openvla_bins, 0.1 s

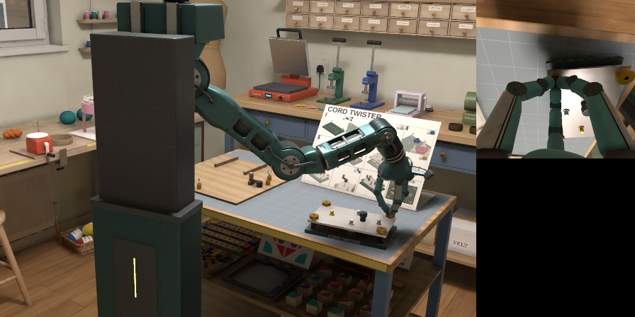R 437 144 1555, -3 96 29, -87 12 -48, 5, tips 0 -11 152, 9 5 152, -9 5 152. Base. Camera 651, 2 -96 -29

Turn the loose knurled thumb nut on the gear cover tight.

128 124 127 129 93 118 10 128 128 128 128 128 128 128 128 128 128 128 128
